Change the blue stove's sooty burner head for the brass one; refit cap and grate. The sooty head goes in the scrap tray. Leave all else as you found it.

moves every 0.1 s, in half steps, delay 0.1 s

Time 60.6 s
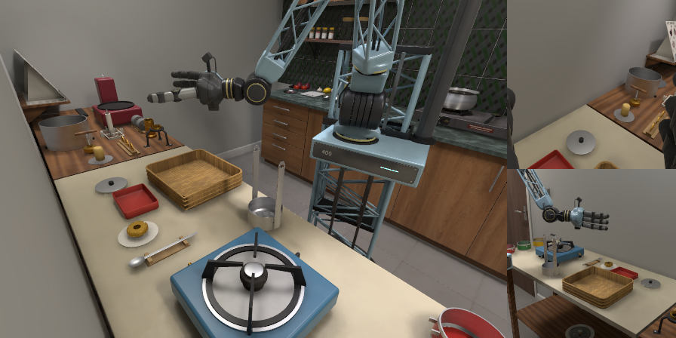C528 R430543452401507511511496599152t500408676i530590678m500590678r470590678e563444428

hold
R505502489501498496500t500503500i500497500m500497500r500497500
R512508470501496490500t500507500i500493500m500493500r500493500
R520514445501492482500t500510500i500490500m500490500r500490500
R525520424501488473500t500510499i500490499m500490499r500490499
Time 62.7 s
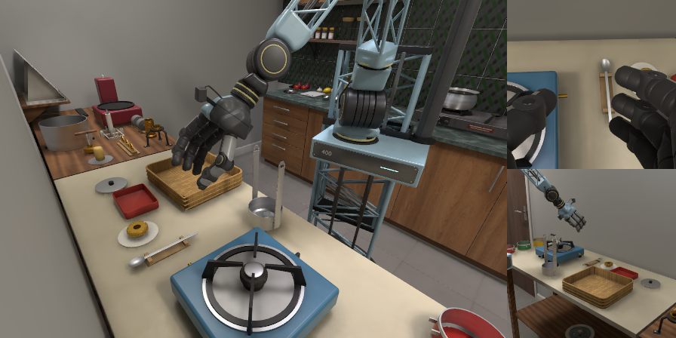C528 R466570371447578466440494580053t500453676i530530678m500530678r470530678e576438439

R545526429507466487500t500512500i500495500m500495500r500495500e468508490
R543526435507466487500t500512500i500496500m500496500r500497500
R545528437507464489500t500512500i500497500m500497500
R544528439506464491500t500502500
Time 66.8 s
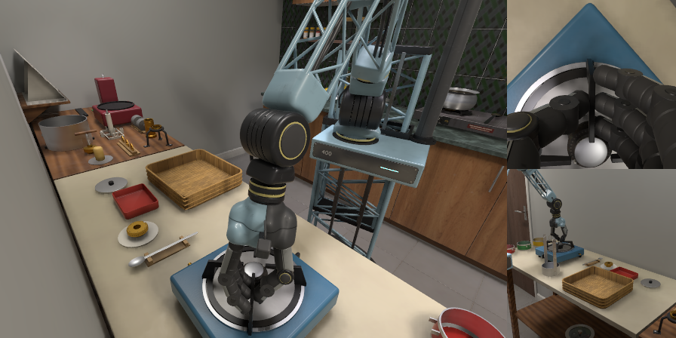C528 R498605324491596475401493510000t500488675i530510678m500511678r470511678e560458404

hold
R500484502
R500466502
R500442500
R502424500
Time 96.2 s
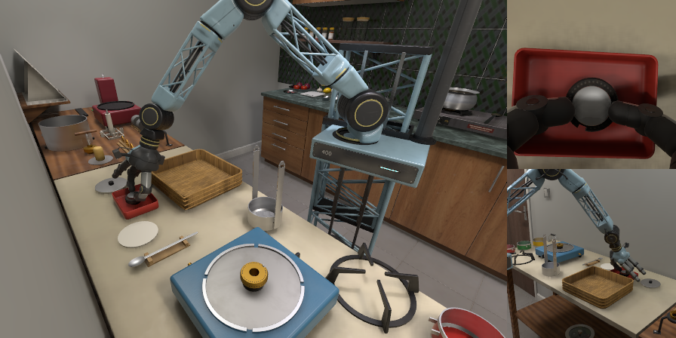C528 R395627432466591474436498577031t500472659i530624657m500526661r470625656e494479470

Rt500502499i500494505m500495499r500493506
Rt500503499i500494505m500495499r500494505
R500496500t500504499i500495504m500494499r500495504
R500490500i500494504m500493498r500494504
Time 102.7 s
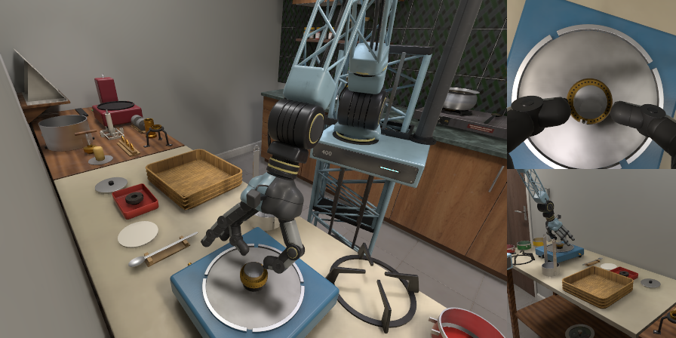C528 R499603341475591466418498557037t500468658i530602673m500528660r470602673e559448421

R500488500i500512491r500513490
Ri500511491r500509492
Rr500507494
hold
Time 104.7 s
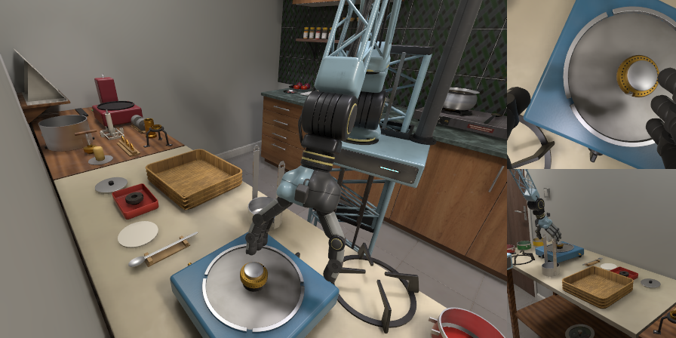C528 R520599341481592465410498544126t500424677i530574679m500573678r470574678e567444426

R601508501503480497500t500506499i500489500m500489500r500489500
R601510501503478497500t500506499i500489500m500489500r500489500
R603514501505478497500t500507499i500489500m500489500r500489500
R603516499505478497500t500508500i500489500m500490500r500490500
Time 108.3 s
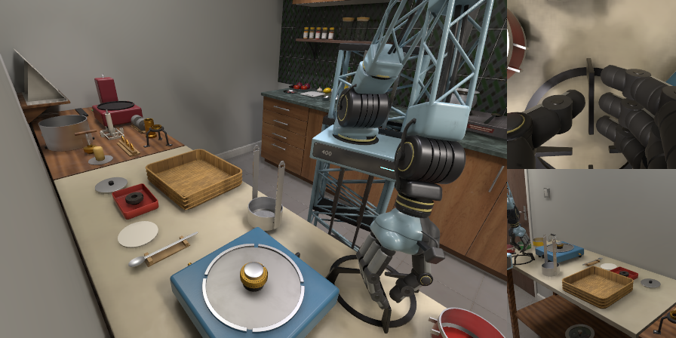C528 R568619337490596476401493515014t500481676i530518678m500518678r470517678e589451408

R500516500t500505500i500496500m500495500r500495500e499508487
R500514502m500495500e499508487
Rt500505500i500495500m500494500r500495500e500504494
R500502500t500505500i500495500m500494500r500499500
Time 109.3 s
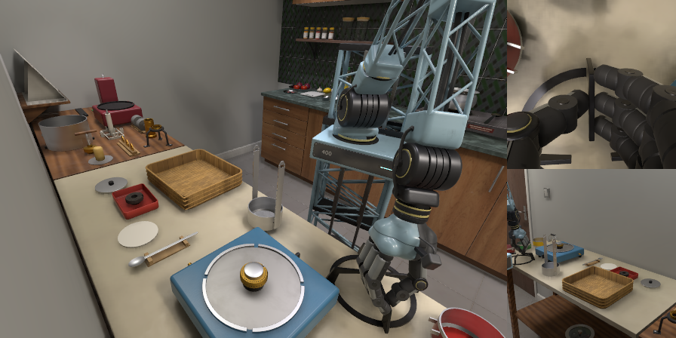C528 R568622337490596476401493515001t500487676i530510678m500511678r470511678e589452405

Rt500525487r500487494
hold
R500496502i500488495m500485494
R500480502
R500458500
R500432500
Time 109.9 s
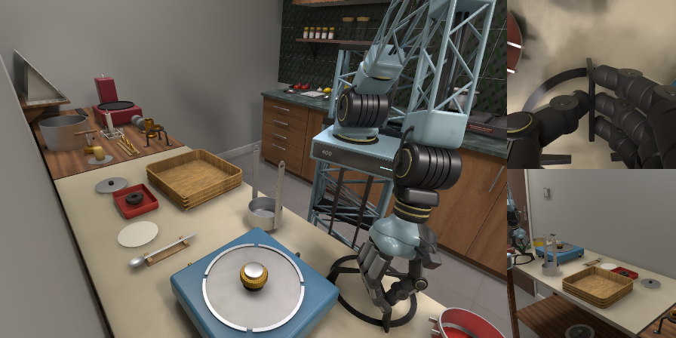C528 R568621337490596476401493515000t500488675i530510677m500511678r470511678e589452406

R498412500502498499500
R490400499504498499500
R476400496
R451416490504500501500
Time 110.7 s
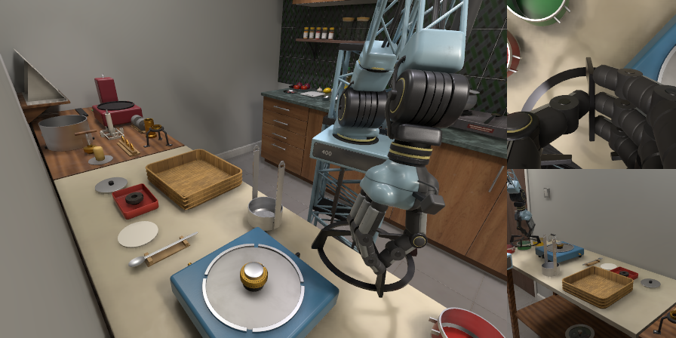C528 R553591334491597478401493513000t500488675i530510677m500511678r470511678e583441428

R393492481506498501500
R394494479506500500500
R396496480504500499500
R397500482504500501500
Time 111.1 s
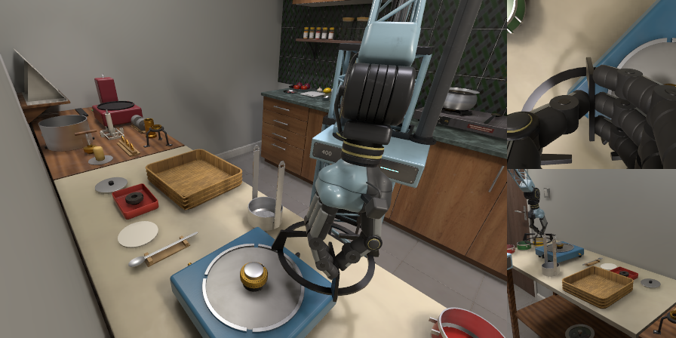C528 R531589330491598481401493512000t500488675i530510677m500511678r470511678e574445422

R399502483504498501500
R400502481504498501500
R401506483504498501500
R423524487504500501500
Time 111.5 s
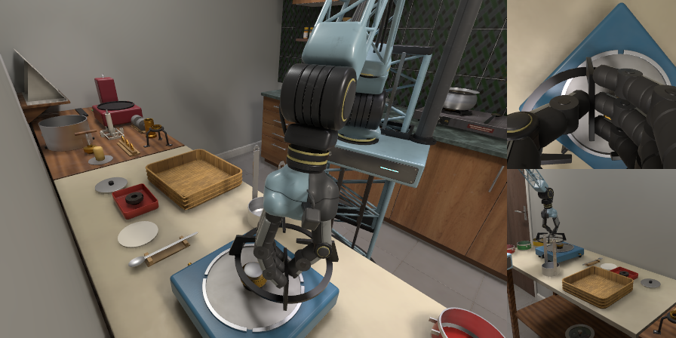C528 R510590326491598483401493511000t500488675i530510677m500511678r470511678e563450415

R449542489504500501500
R479544495
R494534500
R501516502
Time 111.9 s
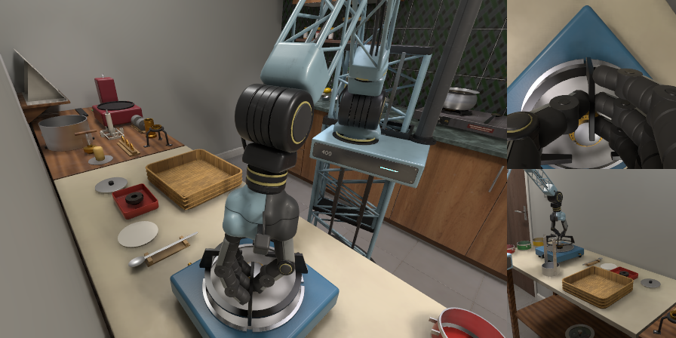C528 R497597323492599485401493510000t500488675i530510677m500511678r470511678e555457407

hold
hold
hold
R501506502
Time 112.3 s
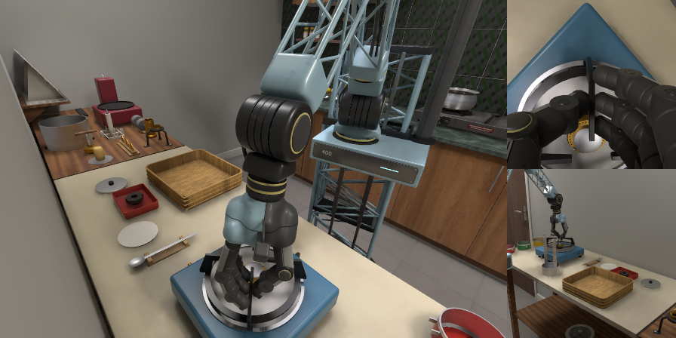C528 R497600323491598485401493510000t500488675i530510677m500511678r470511678e555457407

R503514505
R503516503500500500500
R501512502
R500506502498500501500
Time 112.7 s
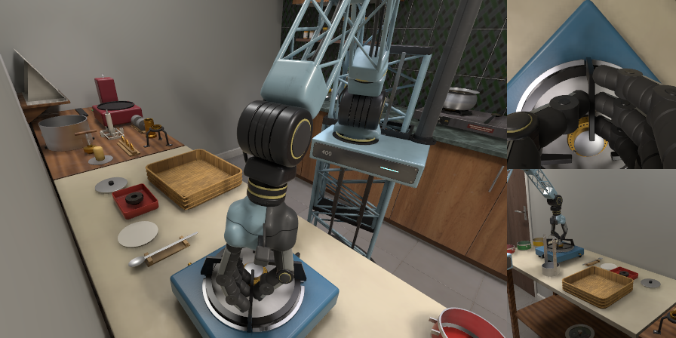C528 R498602324491598485401493510000t500488675i530510677m500511678r470511678e554458406

R500502502496500501500
R501500504496500501500
R500502506496500501500
R501504504496500499500
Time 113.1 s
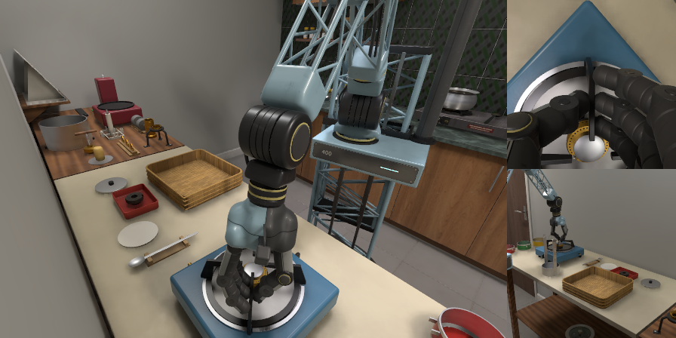C528 R498604324490598481401492510000t500488675i530510677m500511678r470511678e554458407

R501502504496500499500r500486493
hold
hold
hold
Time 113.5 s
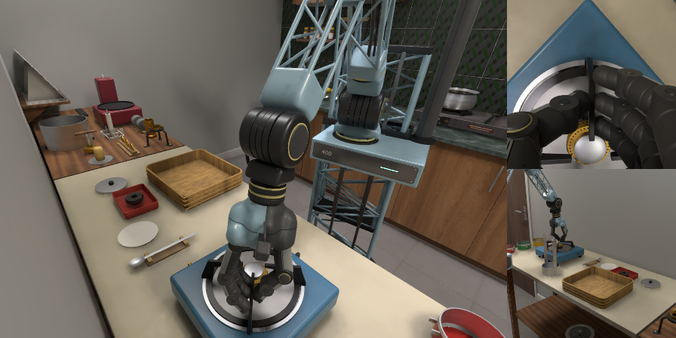C528 R498605325490597478401493511000t500488675i530510677m500511678r470511678e552457408

R500500500500500500500t500512495i500494498m500492497r500493497
R500498500t500501500i500499500m500499500r500499500
Rt500499500i500501500m500501500r500501500
hold
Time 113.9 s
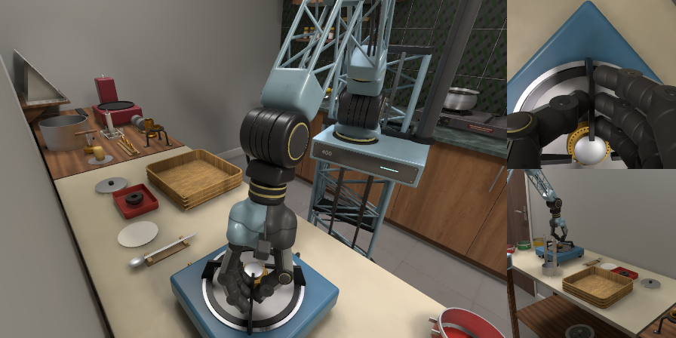C528 R498604325490597477401493511001t500487676i530510678m500511679r470512679e552457409

Rt500500499i500501499m500501499r500501499
Rt500499499
R500498500t500496500i500505500m500505500r500505500
R500494500t500491500i500509501m500509500r500509500
R500476500t500488500i500512501m500511500r500511500
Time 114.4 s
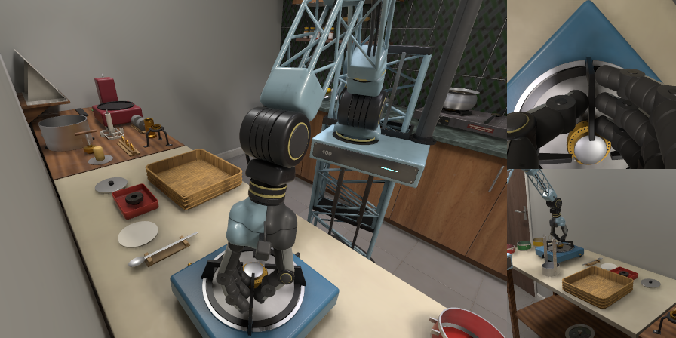C528 R498604325490597478401493511006t500484676i530513677m500514678r470514678e552457409

R500456502t500498500i500501501m500501500r500500499
R504430516496504499500t500499500i500501500m500501500r500499500
R511416532492508498500t500498500i500503500m500502500r500502500
R517414556486514499500t500493500i500508500m500507500r500507500
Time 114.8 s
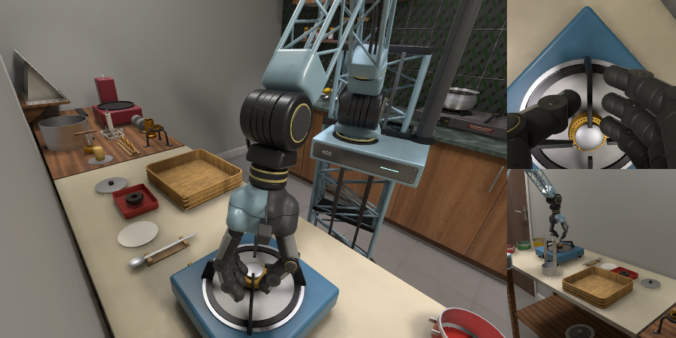C528 R498598325490597478401493511021t500477676i530520678m500521678r470521678e555453414

R523426574484520498500t500490500i500511500m500510500r500511500
R526434583482522498500t500488500i500512500m500511500r500511500
R527438581482522498500t500487500i500512500m500512500r500512500
R522450567484518498500t500487500i500512500m500512500r500512500
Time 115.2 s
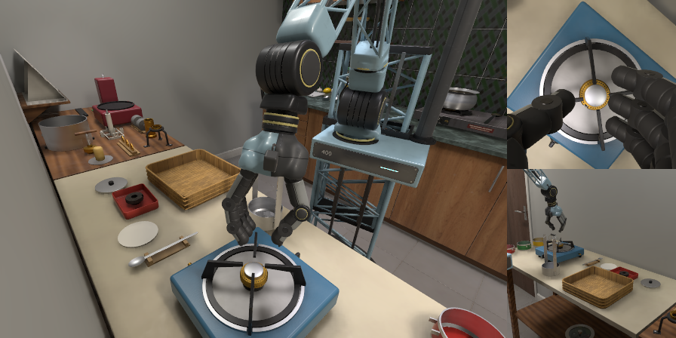C528 R502579340488594467403496525037t500469676i530530678m500530678r470530678e565442434

R516464550488512497500t500487500i500511500m500512500r500512500
R506482524t500488500i500511500m500511500r500512500
R502494507500502500500t500488500i500512500m500512500r500512500
Rt500488500i500512500m500512500r500512500
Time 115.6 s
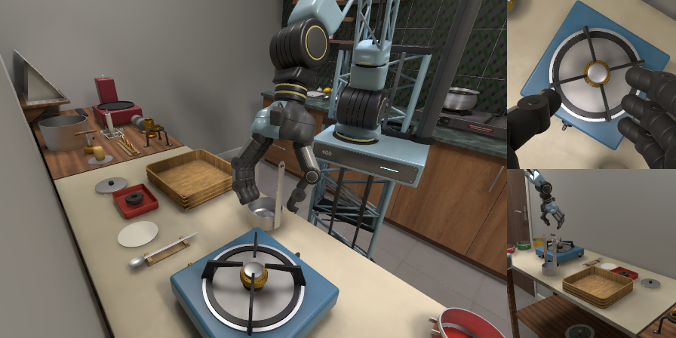C528 R506571350485590460406500535062t500456676i530542678m500542678r470542678e573436449

R500500500t500487500i500512500m500512500r500512500
Rt500487500i500512500m500512500r500512500
Rt500487500i500511500m500511500r500511500
Rt500491500
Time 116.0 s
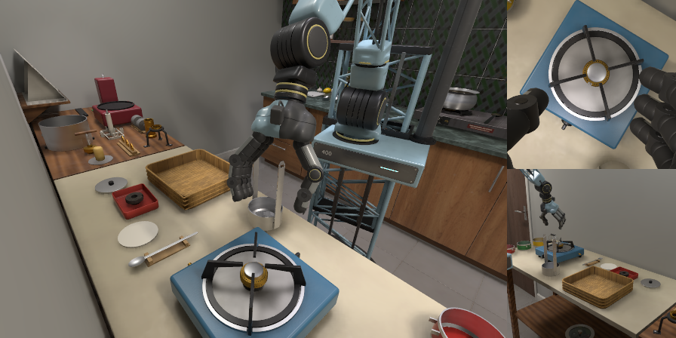C528 R506571351485591460406500535090t500443676i530556679m500556679r470556678e573436449

hold
hold
hold
hold
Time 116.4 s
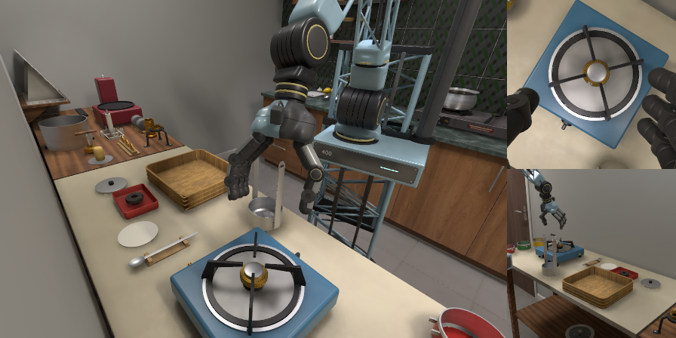C528 R506571351485591460406500535109t500433676i530565679m500565679r470565678e573436449

hold
hold
hold
hold
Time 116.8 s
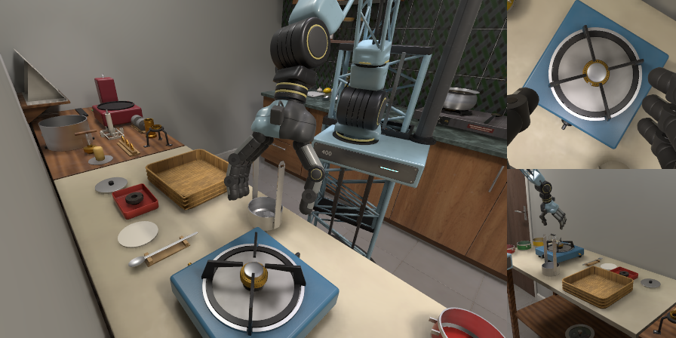C528 R506571351485591461406500535109t500432676i530565679m500565679r470565678e573436449

hold
hold
hold
hold
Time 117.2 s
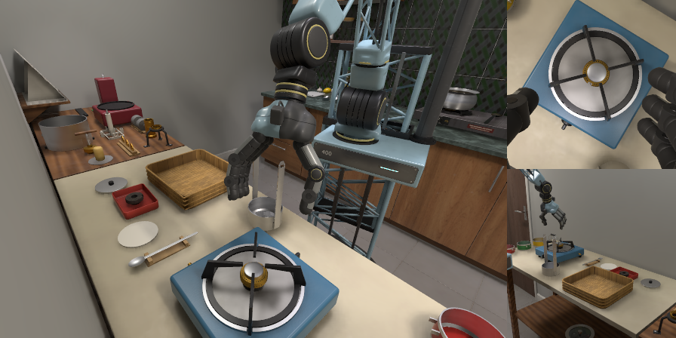C528 R506571351485591461406500535109t500432676i530565679m500565679r470565678e573436449

done
